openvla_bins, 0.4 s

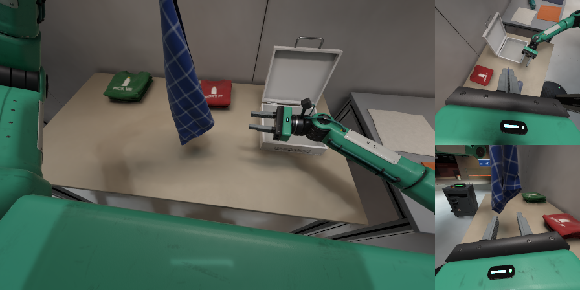R 124 -85 588, -97 -14 20, 21 -89 40, 41. L -86 -322 310, 69 17 70, 14 92 -36, 2. Base. Head 8 55. Camera 1471, 0 -57 -82

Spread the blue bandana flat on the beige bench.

128 128 128 128 128 128 96 128 128 128 128 128 128 12 128 128 128 128 128
